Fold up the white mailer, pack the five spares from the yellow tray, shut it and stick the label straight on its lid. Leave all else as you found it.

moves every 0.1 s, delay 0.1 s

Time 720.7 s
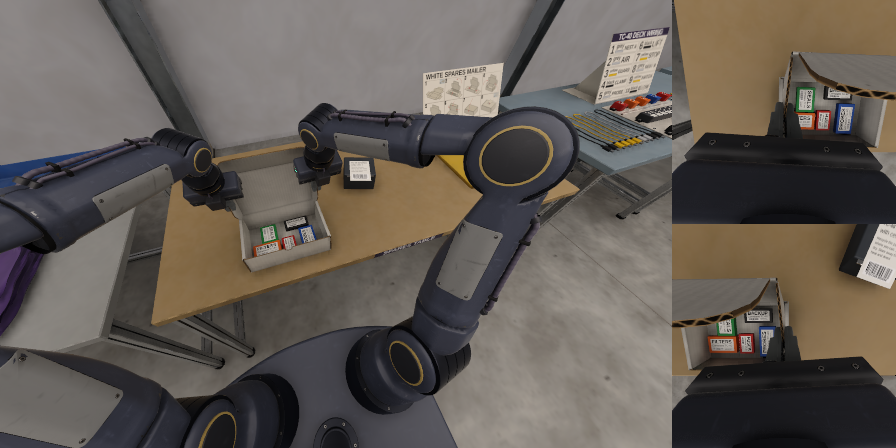C552 R484611368489593535595500531002e551536300 L430612349488593535594500533002e418534255 E482552

R504513482520506507500 L507512483521494506500
R506515483523503508500 L505515483523497508500
R507516485521501507500 L505515485521499507500
R506515488518500506500 L503515487518499506500
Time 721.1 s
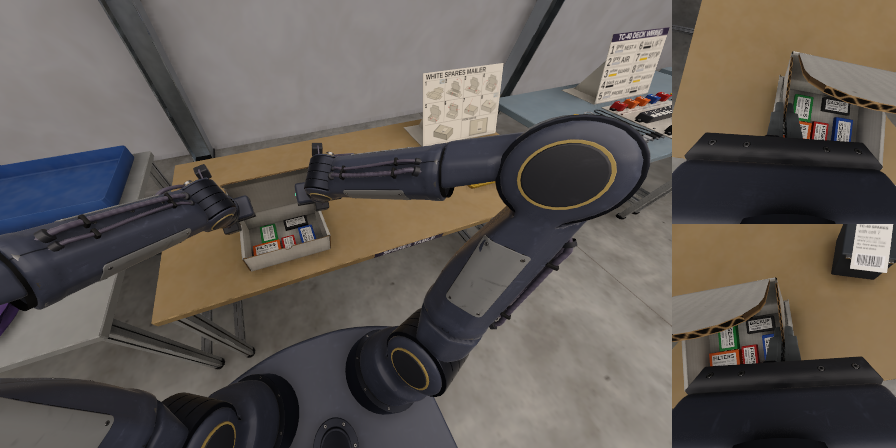C552 R485617361482576562597503524002e554533290 L433617343477576561592497539002e420532246 E482552

R505516490517501506500 L502515490517498506500
R504516491518501506500 L502515491517498507500
R503514493516501506500 L502513493516499506500
R501509496510501505500 L502508496511499503500
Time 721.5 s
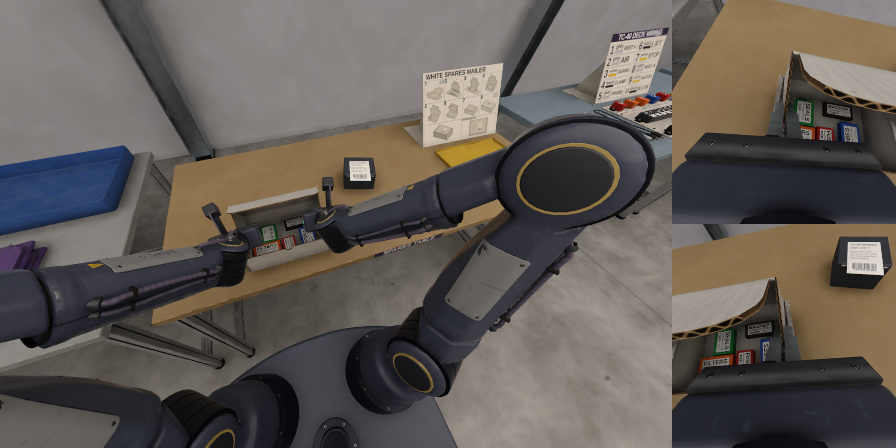C552 R486624357476555580596504526002e549533294 L434624339471555578592495538002e423532253 E482552

R500505498505501503500 L501504499506499501500
L501500499
hold
hold
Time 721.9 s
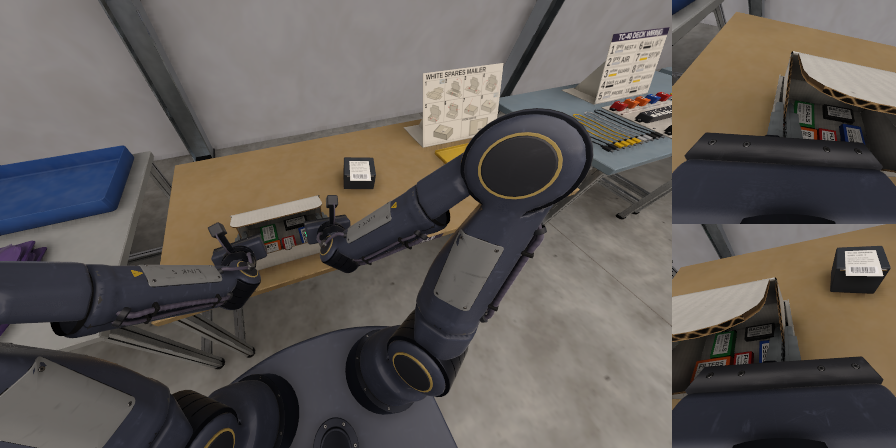C552 R486626356475549583596506526002e546534297 L434626338469548582592494538002e424533257 E482552

hold
hold
L500499500500500500520
hold
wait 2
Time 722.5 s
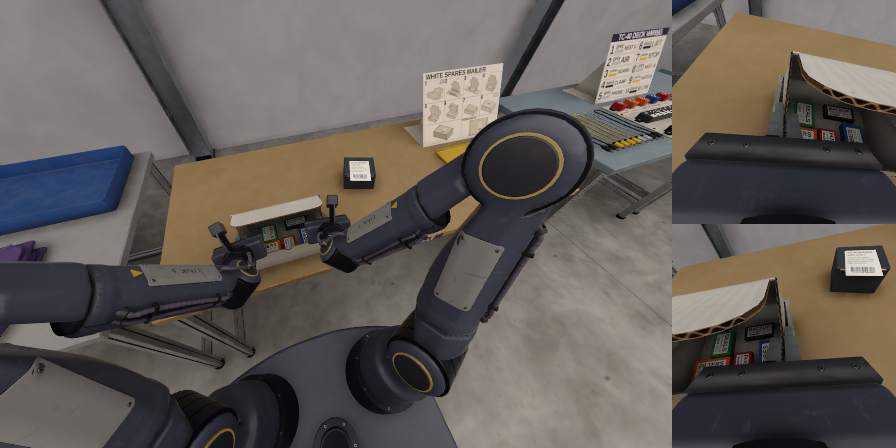C552 R487626356475549583596506526002e546534297 L434626339469549582592494538012e424533256 E482552

hold
hold
L501499498
L504491485500501501500
L506482470499503502500
